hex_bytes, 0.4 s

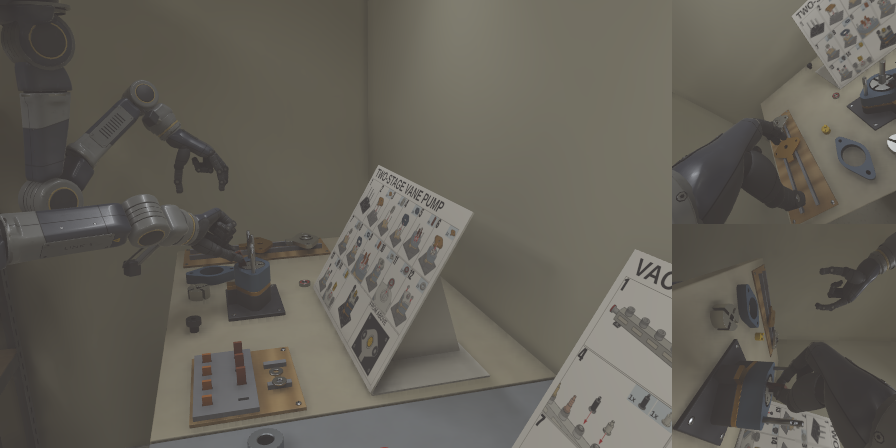R -204 348 1022, 72 63 30, -23 -19 95, 0, tips 16 38 125, 17 53 126, 6 45 63, -10 43 56, -22 42 51. L -325 257 1261, 1 100 0, -97 1 -23, 81, tips 15 1 124, 24 -95 126, 7 -95 126, -10 -40 66, -22 -39 60. Base. Camera 1308, -1 27 96, 100 2 0

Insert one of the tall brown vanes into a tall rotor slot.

80B82381B93488A725FFF8008008008008008008008008008008008008008008007FC7FF802800800800288800800800800800800800800800800800800800800800800800800
